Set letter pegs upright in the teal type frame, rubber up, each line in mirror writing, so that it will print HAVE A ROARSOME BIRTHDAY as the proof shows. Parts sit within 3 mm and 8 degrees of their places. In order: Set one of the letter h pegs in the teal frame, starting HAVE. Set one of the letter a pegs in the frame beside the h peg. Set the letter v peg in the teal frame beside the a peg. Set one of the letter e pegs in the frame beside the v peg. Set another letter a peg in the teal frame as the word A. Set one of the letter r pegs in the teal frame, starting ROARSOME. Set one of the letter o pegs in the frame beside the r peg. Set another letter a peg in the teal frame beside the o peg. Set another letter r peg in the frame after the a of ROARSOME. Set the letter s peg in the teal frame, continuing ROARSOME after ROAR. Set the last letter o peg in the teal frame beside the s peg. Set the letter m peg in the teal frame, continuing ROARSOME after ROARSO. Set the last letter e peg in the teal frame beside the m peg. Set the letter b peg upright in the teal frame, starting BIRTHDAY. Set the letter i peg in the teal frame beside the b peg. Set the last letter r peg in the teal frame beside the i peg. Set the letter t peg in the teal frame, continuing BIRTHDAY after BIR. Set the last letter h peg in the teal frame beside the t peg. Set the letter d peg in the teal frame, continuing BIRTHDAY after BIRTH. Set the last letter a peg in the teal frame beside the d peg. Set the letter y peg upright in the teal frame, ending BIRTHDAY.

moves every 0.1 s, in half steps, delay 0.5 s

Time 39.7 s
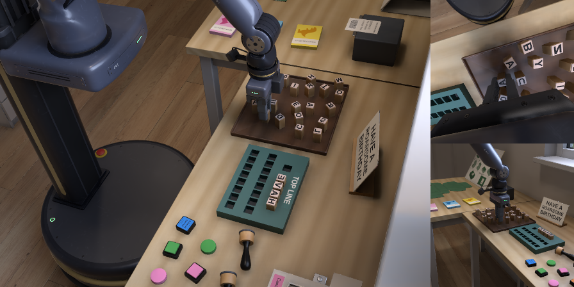C546 R509711476500600500536500593017e467581492

R503444477500476500500
R506464459500458500500
R513484435500436500500
R515494419498418501500
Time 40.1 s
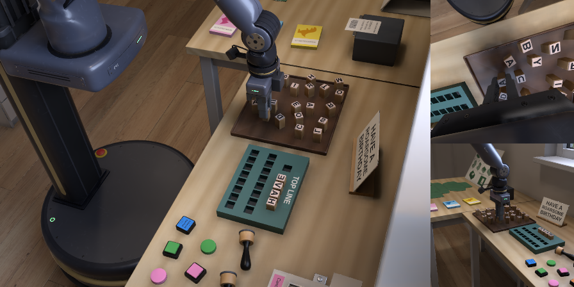C546 R509709475500600500536500593017e466579492

R517500409497408499500
R519500406499402498500
R517500407499404498500
R517500409497406499500
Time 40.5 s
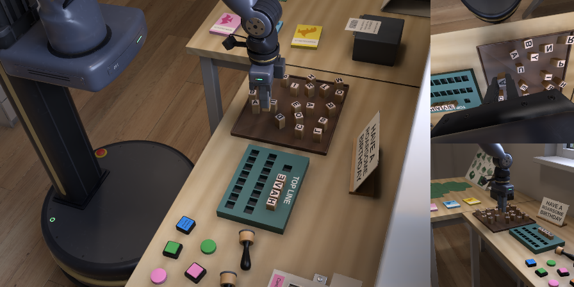C546 R510698471500600500519500598017e461573491

R515504419497416499500
R512510437497434499500
R506512459499456498500
R503512482500478500500
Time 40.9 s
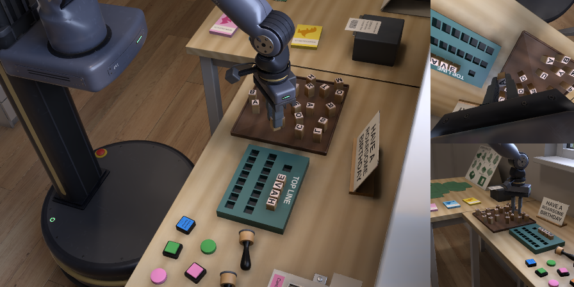C546 R514698452500600501455500589017e461579482

R501508495
hold
hold
hold
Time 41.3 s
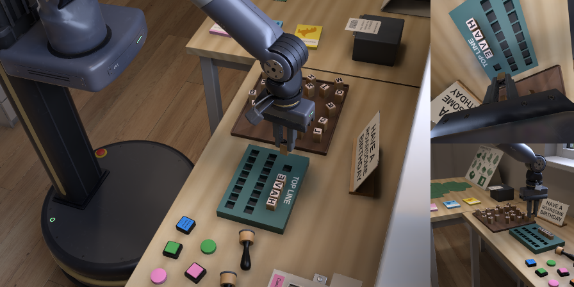C546 R517699434500600500412500547017e462588473

R497508499
R497518499
R497524499500498500500
R498526501
R498522501
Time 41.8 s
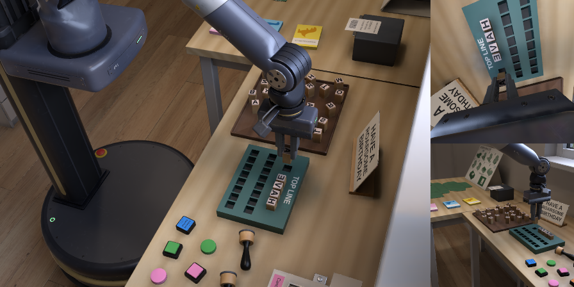C546 R518701432500600500408500539017e463591471

R498516501
R498512501
R498512501
R498512501
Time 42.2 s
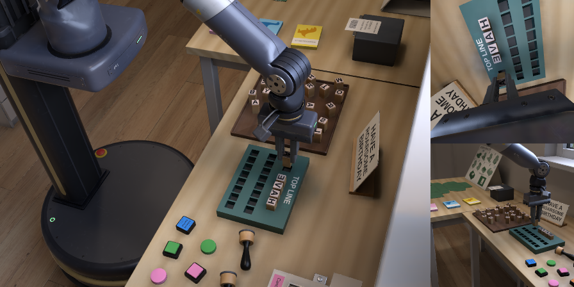C546 R518704432500600500408500538017e464593471

R498510501
hold
hold
R497500499499500498511
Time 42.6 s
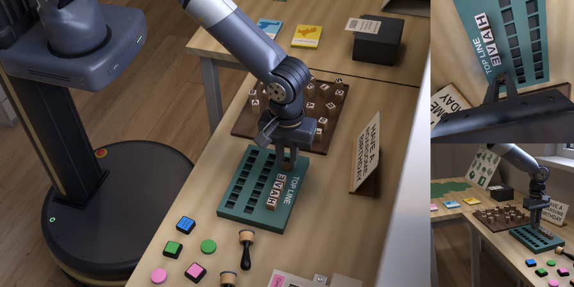C546 R518709432500600500407500538017e465596470

hold
hold
hold
R500496500
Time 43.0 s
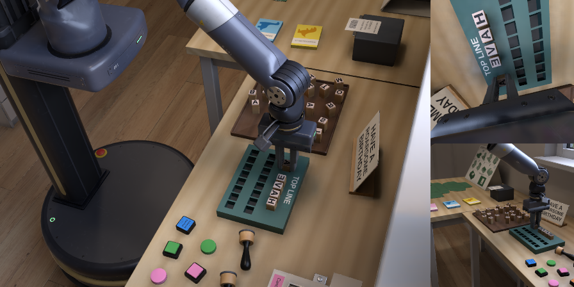C546 R518711432500600500407500538017e465597470

R498486501
R499474503
R500458504500502500500
R503448512500504500500
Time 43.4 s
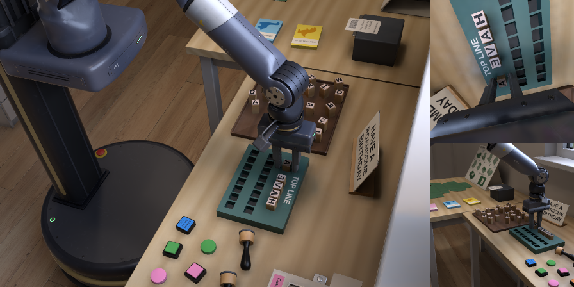C546 R517711432500600500407501538028e465597470

R508462534500510500500
R517484562500518500500
R527496586501526502500
R531498605501532502500
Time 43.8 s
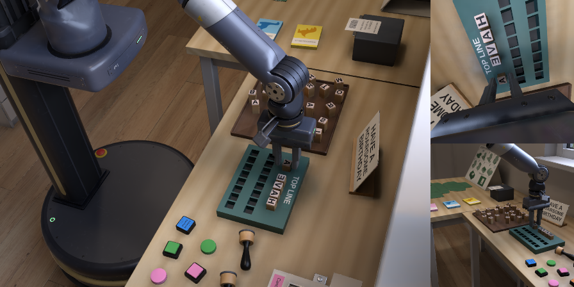C546 R518707432500600500408501538028e464595470

R534498614502536499500
R534498614502536499500
R534498614500536500500
R534498614500536500500
